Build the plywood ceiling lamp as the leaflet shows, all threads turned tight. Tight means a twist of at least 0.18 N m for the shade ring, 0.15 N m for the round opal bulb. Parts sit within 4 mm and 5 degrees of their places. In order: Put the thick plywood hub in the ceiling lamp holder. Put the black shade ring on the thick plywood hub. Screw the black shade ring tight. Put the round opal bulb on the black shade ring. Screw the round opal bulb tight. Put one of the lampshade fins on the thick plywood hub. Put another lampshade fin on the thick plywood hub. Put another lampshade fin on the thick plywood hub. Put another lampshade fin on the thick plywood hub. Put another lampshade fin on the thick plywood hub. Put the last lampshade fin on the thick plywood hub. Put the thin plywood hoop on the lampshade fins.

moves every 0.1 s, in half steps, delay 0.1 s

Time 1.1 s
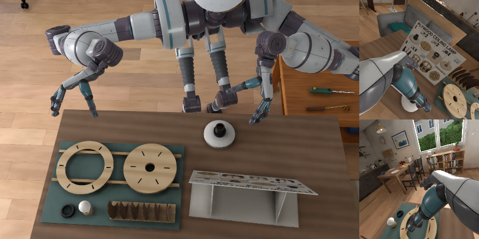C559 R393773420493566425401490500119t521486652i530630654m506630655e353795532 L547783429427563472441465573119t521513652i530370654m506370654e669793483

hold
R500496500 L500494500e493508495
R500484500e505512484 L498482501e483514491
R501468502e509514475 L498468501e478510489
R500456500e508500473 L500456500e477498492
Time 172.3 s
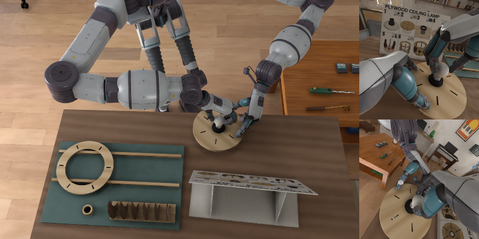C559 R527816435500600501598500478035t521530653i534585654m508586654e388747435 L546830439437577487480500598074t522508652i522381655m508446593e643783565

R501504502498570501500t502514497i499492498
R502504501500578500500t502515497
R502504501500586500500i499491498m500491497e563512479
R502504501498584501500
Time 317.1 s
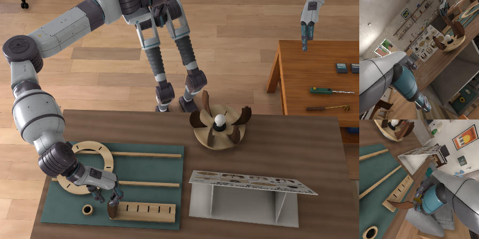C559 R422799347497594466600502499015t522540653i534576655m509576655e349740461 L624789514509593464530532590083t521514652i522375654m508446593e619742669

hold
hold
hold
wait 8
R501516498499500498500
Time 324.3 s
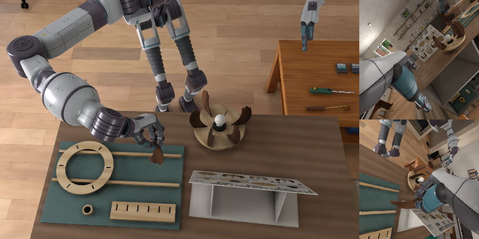C559 R467778391532591473551507586000t521547652i533567655m509567654e358734455 L624789514509593464530532590083t521514652i522375654m508446593e619743669

R562488560501460502500e545484470
R562488560501462502500e548476471
R562486560503462503500
R562488560503462503500
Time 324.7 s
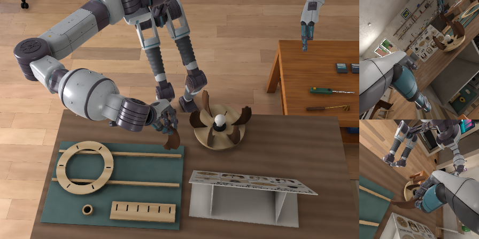C559 R480775404537591483524508597000t521547652i533567655m509567654e367730449 L624789514509593464530532590083t521514652i522375654m508446593e619743669

R564490558501462502500e558484470
R564492558501462502500e560480471
R562490560501462502500
R562492560501462504500
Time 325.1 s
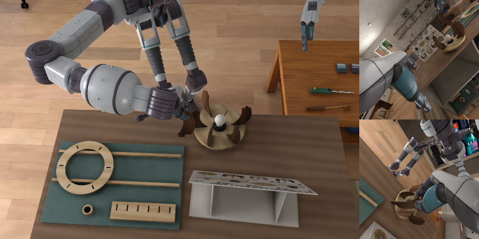C559 R494772417539592495496508600000t521547652i533567655m509567654e379727442 L624789514509593464530532590083t521514652i522375654m508446593e619743669

R564494560501462504500e575488471
R566494557501464502500e578482474
R566496559501464502500e580486476
R564498560503462503500e587488478 Le500504500
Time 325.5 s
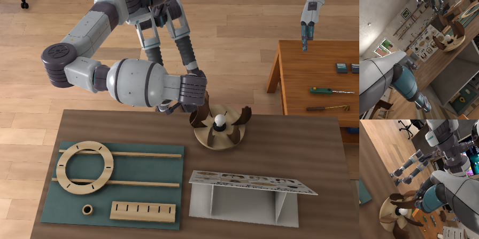C559 R508771431537593506468507595000t521547652i533567655m509567654e394724436 L624789514509593464530532590083t521514652i522375654m508446593e619742669

R564502558503462503500e594488480
R566508557504464505500e593496482
R566510557504464505500e600500484
R563522556504462507500e601504488
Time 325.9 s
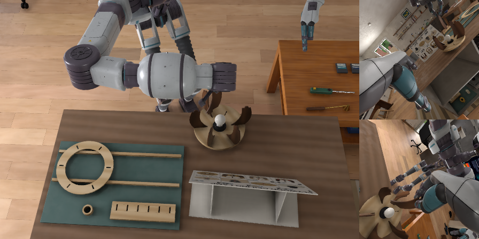C559 R522772444531594517443504582000t521547652i533567655m509567654e414722431 L624789514509593464530532590083t521514652i522375654m508446593e619743669

R562530552504462507500e602508492
R556542548506464506500e601518494
R548556540506466506500e593528497
R533564527504468505500e577536498
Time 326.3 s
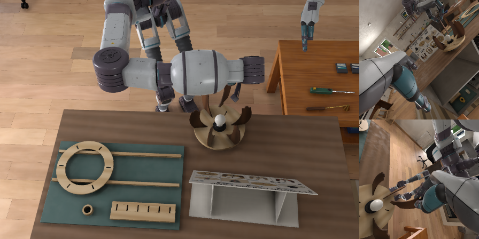C559 R535781456518594530420496560000t521547652i533567655m509567654e441726429 L624789515509593464530532590083t521514652i522375654m508446593e619743669

R521564514504470505500e563534500
R511552507503476503500
R505540503500484500500
R502518501498492499500
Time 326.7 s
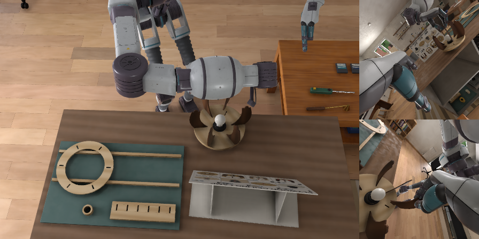C559 R538792458510593534411493545000t521547652i533567655m509567654e451732429 L624789514509593464530532590083t521514652i522375654m508446593e619743669

hold
R498500501
hold
hold
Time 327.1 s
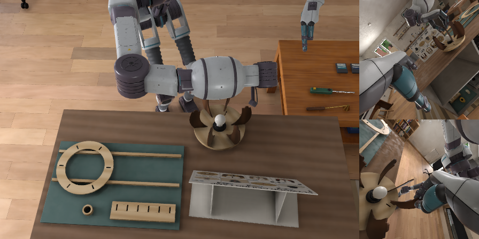C559 R538793459510594534410494544000t521547652i533567655m509567654e451733429 L624789514509593464530532590083t521514652i522375654m508446593e619743669

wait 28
R502502499
R503510497500498500500
R505518496498496501500
R505522496e511506501
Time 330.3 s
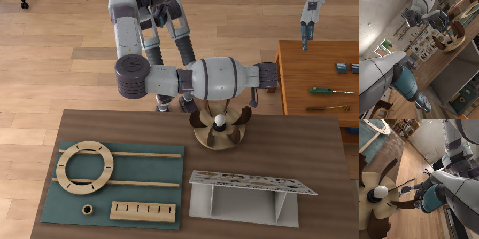C559 R538795458509594533410494543000t521547652i533567655m509567654e451733429 L624789514509593464530532590083t521514652i522375654m508446593e619743669

R506518498498498501500e509500501
R504512499
R501508502
R499504502
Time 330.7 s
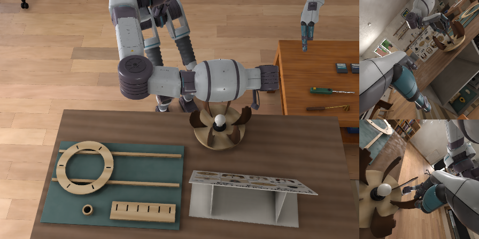C559 R539798458509594533409494542000t521547652i533567655m509567654e453735429 L624789514509593464530532590083t521514652i522375654m508446593e619743669

R499506502
hold
R501504502
R499506502
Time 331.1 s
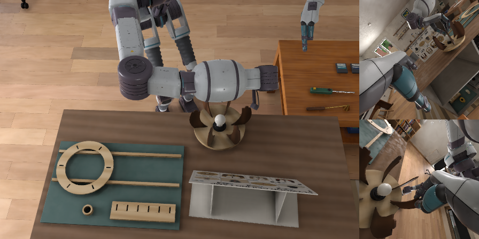C559 R539799458509594532409494542000t521547652i533567655m509567654e453735429 L624789514509593464530532590083t521514652i522375654m508446593e619743669

R499508502
hold
Ri499492497
hold
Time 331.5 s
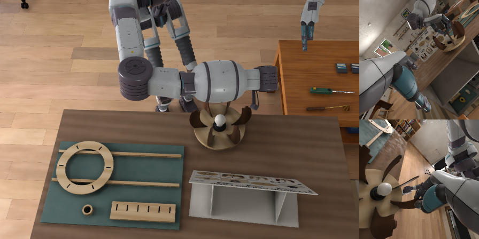C559 R539800459509594532409494542000t521547652i533567655m509567654e453736429 L624789514509593464530532590083t521514652i522375654m508446593e619743669

hold
Rt502512496
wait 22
R499506498
R499512498
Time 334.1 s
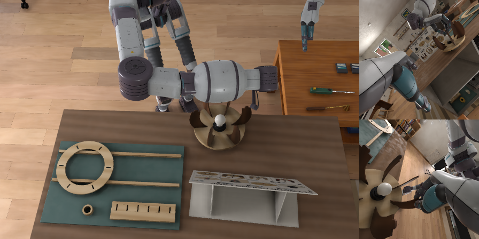C559 R539801459509594532409494542000t522547653i534566655m509567654e453736429 L624789514509593464530532590083t521514652i522375654m508446593e619743669

R500514500
R500512500t502509497i499495497m500496498
R500508500t501503499i500498499m500498499
Rt500499500i500501500m500501500
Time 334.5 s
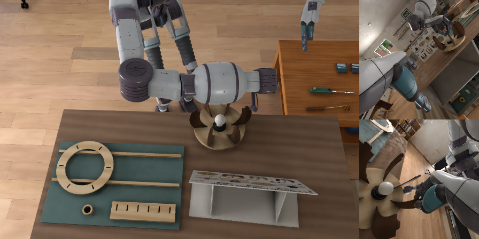C559 R539803459509594533409494542000t522547653i534567654m509567654e453738429 L624789514509593464530532590083t521514652i522375654m508446593e619743669

hold
Ri500501500m500501500
Rt500499500i500501500m500501500
Rt500497500i500503500m500503500
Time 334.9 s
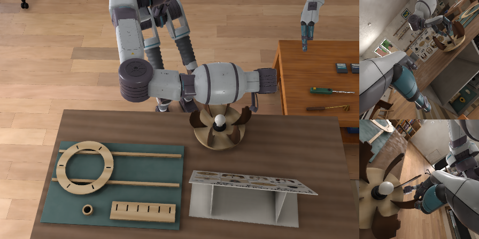C559 R539804458509594533409494542003t521545653i534568655m509568654e453738429 L624789514509593464530532590083t521514652i522375654m508446593e619743669

Rt500494500i500508500m500507500
hold
Rt500497500i500505500
Rt500500501
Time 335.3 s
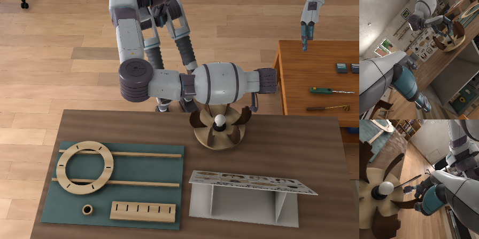C559 R539803458509594532409494542015t521540653i534575654m509574654e453738429 L624789514509593464530532590083t521514652i522375654m508446593e619743669

hold
Rt500501500
hold
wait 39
R500478500e501482502
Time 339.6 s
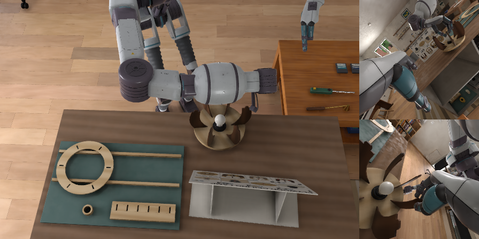C559 R539803458509594532409494542014t521541653i534576654m509575654e453738429 L624789514509593464530532590083t521514652i522375654m508446593e619743669

R500454500498502501500t500497500i500502500m500503500e497470503
R494432500498508501500t500494500i500506500m500506500e484458503
R482426497498518499500t500491500i500509500m500509500e467456502
R458436492495526497500t500489500i500511500m500511500e432464498
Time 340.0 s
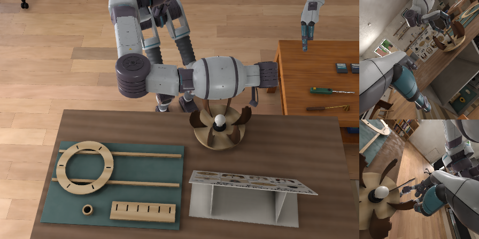C559 R538793458510595531411494546022t521537653i534579654m509579654e452732429 L624789514509593464530532590083t521514652i522375654m508446593e619743669

R433454485493530496500t500489500i500511500m500511500e399468497
R416476478492534494500t500491500i500509500m500509500e377478500
R411490475492536494500e370492504
R406504474493536496500e371502510
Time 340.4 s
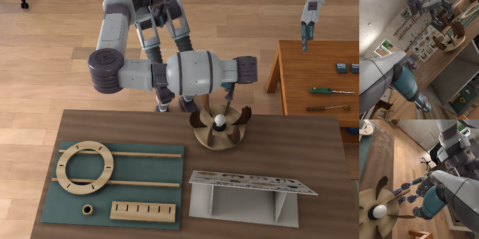C559 R521784454521596520427502568048t521524653i534593654m509592654e425725429 L624789514509593464530532590083t521514652i522375654m508446593e619743669

R408510474493536496500e369508517
R410514473493536498500e375508523
R410518473494536500500e379514528
R410520471496538499500e385514535
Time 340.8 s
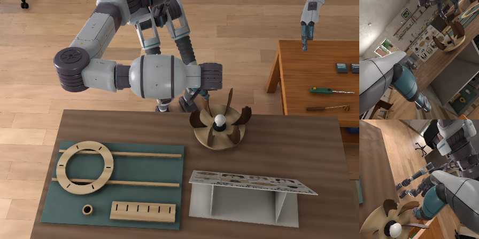C559 R502787447526596507448508585049t521523653i534593654m509593654e397727434 L624789514509593464530532590083t521514652i522375654m508446593e619743669

R410522471496538501500e391516539
R412522470498536501500e396518544
R413524470499536502500
R413524470499538502500
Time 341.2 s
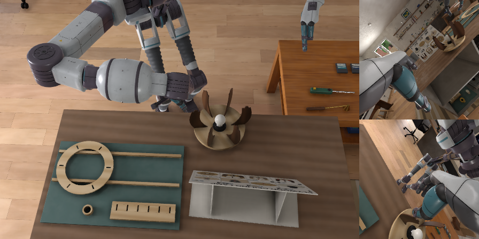C559 R485792442527596499471510595049t521523653i534593654m509593654e379729441 L624789514509593464530532590083t521514652i522375654m508446593e619743669

R415524469499538502500e413526551
R413526470501536502500e415520557
R413526470501536504500
R415528469501538504500
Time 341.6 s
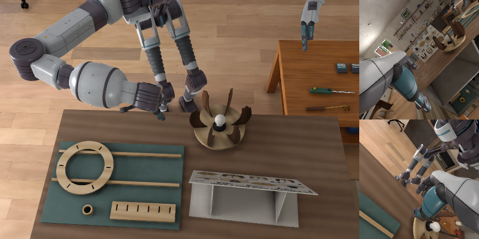C559 R464798434523597491502509600049t521523653i534593654m509593654e355737456 L624789514509593464530532590083t521514652i522375654m508446593e619743669

R415526469499538502500
R415526467499538502500
R415526467501536502500
R415526467501536504500
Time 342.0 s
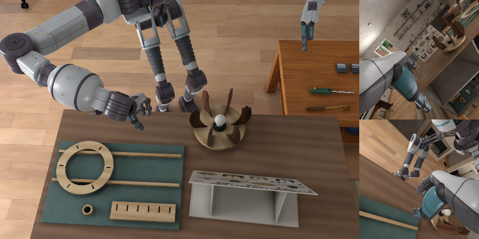C559 R448803428519597485526509596049t521523653i534593654m509593654e344742466 L624789514509593464530532590083t521514652i522375654m508446593e619743669

R415526467501538504500
R415526467501538502500
R415526467501538502500
R415526467502538501500
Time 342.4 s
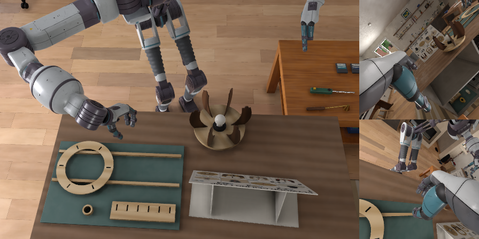C559 R429809421513598482552509585049t521523653i534593654m509593654e334747479 L624789514509593464530532590083t521514652i522375654m508446593e619743669

R415526467502536501500
R415526467502536501500
R415524467502538501500
R415524467504538501500
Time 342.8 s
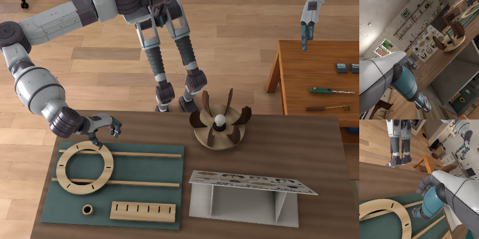C559 R408815413506598482576507565049t521523653i534593654m509593654e326750492 L624789514509593464530532590083t521514652i522375654m508446593e619743669

R415524467506536500500e485512534
R415524467506536500500e488516529 Le502506499
R415522469508536500500
R412522466510538497500
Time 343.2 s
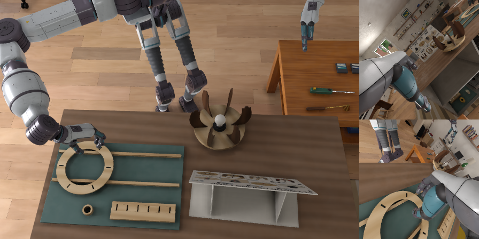C559 R389819406503599487590503543049t521523653i534593654m509593654e323753498 L624789514509593464530532590083t521514652i522375654m508446593e619743669

R413526470512536498500
R415522469510536499500
R418522471510536499500
R423522475510532497500
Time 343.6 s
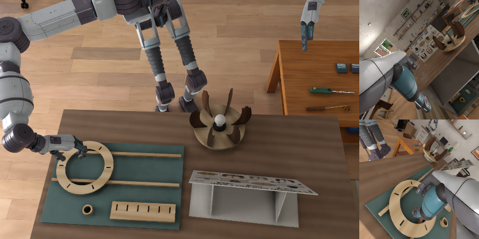C559 R373824401503600494598499520049t521523653i534593654m509593654e323753500 L624789514509593464530532590083t521514652i522375654m508446593e619743669

R435522480510526497500
R452520485506520500500
R470518490502516501500
R486510496
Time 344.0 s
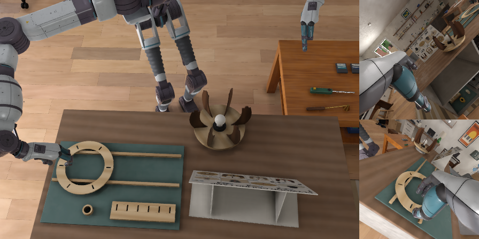C559 R360829397504600500600496502049t521523653i534593654m509593654e323753499 L624789514509593464530532590083t521514652i522375654m508446593e619743669

hold
R500500500
hold
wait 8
R501514502500502500500
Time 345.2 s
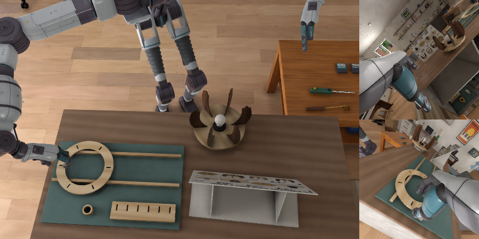C559 R359830397503600500600497499049t521523653i534593654m509593654e323753500 L624789514509593464530532590083t521514652i522375654m508446593e619743669

R501530504500504500500
R499536504
R499536502
R500530500
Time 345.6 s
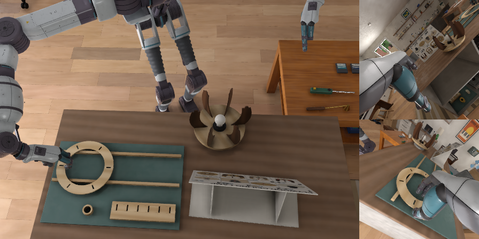C559 R359836398503600500600497498049t521523653i534593654m509593654e323753499 L624789514509593464530532590083t521514652i522375654m508446593e619743669

R500524500
R500514500
hold
hold
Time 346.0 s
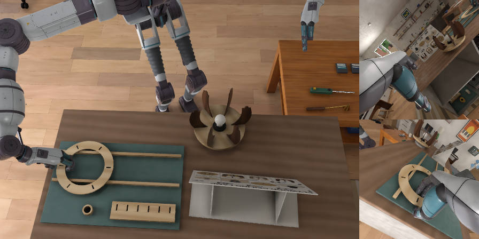C559 R359840398503600500600497498049t521523653i534593654m509593654e323753498 L624789514509593464530532590083t521514652i522375654m508446593e619743669

Rt500503500i500499500m500499500
Rt500506500i500495500m500496500
Rt500510500i500492500m500492500
Rt500511500i500489500m500490500
Rt500509500i500489500m500489500
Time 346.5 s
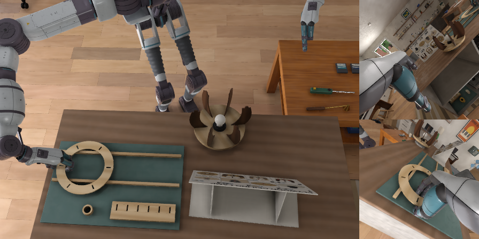C559 R359840398503600500600497498037t521530653i534587654m509588654e323753498 L624789514509593464530532590083t521514652i522375654m508446593e619743669

Rt501504499i499498500m500499500
Rt502516495i498495498m500496497
Rt503527491i498491496m499491495
Ri499489496
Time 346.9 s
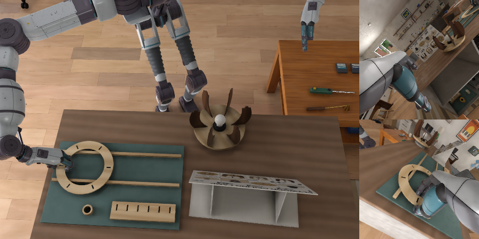C559 R359840398503600500600497498031t521534652i533585654m509586654e323753498 L624789514509593464530532590083t521514652i522375654m508446593e619743669

Rt503526492i499485496m499486496
hold
hold
hold
hold
hold
R500500500
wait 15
Rt502526492i499486497m499486495
hold
hold
hold
hold
hold
hold
hold
R500478500
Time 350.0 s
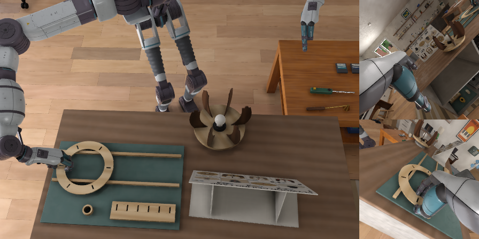C559 R359840398503600500600497498031t521534653i534585655m509585654e323753498 L624789514509593464530532590083t521514652i522375654m508446593e619743669

R507456502
R525436507e495506518
R545426511500498500500e493508519
R563426514
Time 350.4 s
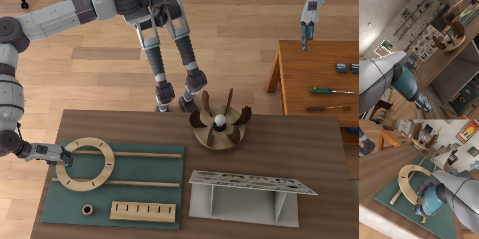C559 R363830398503600500600497498031t521534653i534585655m509585654e322753501 L624789514509593464530532590083t521514652i522375654m508446593e619743669

R574434515499498498500
R579442518499498498500
R583446519499496498500
R586450522
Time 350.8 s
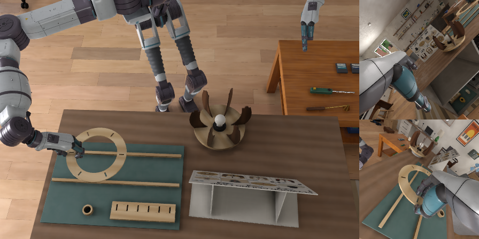C559 R379816402503600499600497500031t521534653i534585655m509585654e321754504 L624789514509593464530532590083t521514652i522375654m508446593e619743669

R586454522499498498500
R588456521499498498500
R590458521
R589460523501498498500
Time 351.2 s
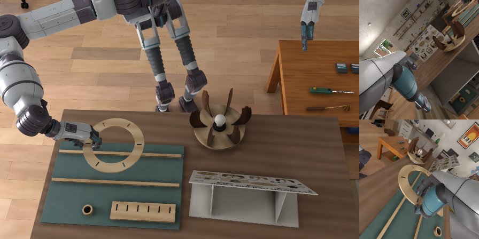C559 R398806406503600498600497501031t521534653i534585655m509585654e322753502 L624789514509593464530532590083t521514652i522375654m508446593e619743669

R591462523501496498500
R592464522
R591468523499498496500
R593468524499498496500
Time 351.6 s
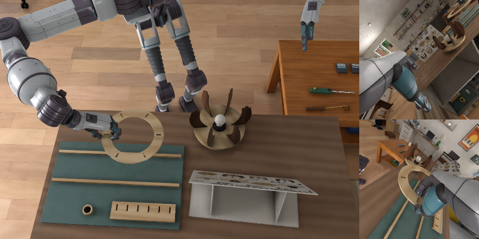C559 R417798411503600499600497503031t521534653i534585655m509585654e324751497 L624789514509593464530532590083t521514652i522375654m508446593e619743669

R593470524
R593474524499496498500
R594476526
R595476525501498496500e526480456 Le498500501
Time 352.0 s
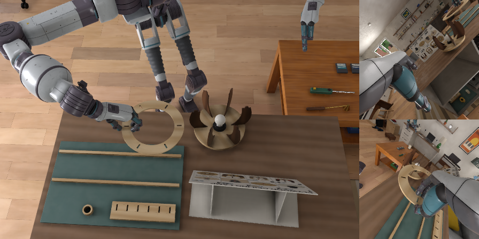C559 R440791417503600498600497506031t521534653i534585655m509585654e330748486 L624789514509593464530532590083t521514652i522375654m508446593e619743669

R595478525501498496500e530474453
R600478526
R600484528499496498500
R596490527
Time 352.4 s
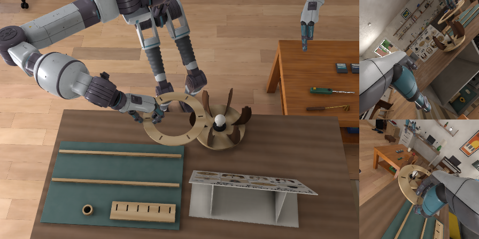C559 R461787422504600499600496507031t521534653i534584655m509585654e337742474 L624789514509593464530532590083t521514652i522375654m508446593e619743669

R595490525e548476446
R595492525501498498500e552470444
R596496527e555470446
R596502527501496498500
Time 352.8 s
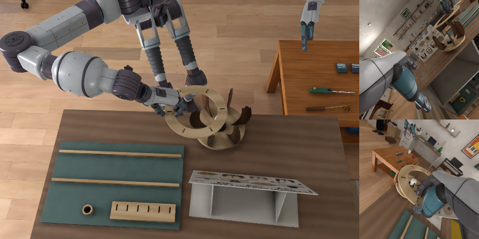C559 R482786428505600499600496509031t521534653i534585655m509585654e349736462 L624789514509593464530532590083t521514652i522375654m508446593e619743669

R593508524
R581516519
R566522518e546490465
R543524512499498496500e531494478
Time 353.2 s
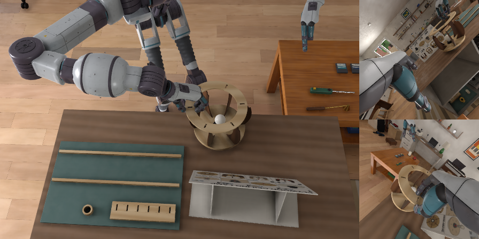C559 R498788432504600500599496510031t521534653i534585655m509585654e360734453 L624789514509593464530532590083t521514652i522375654m508446593e619743669

R523522506
R506514500
hold
hold
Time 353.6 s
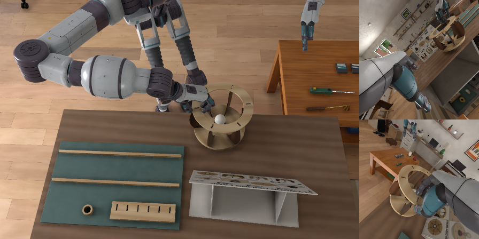C559 R503792433505600500599495511031t521534653i534585655m509585654e365733449 L624789514509593464530532590083t521514652i522375654m508446593e619743669

hold
hold
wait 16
R501500502
hold
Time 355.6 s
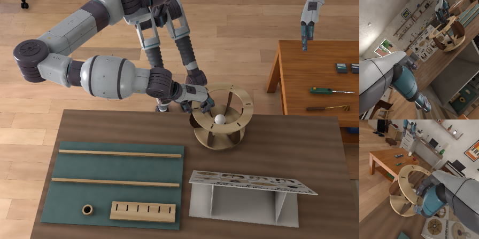C559 R503792433506600500599494511031t521534653i534585655m509585654e364733450 L624789514509593464530532590083t521514652i522375654m508446593e619743669

hold
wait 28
R499504502502500499500
R497510503
R495514506502502499500
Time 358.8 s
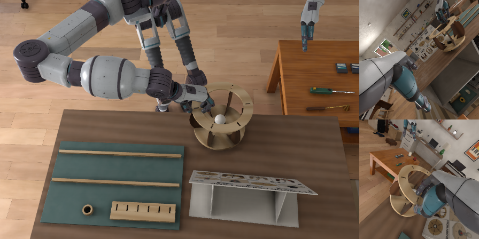C559 R503793434506600500599494511031t521534653i534584655m509585654e364734450 L624789514509593464530532590083t521514652i522375654m508446593e619743669

R497512505
R499506502501500498500
hold
hold
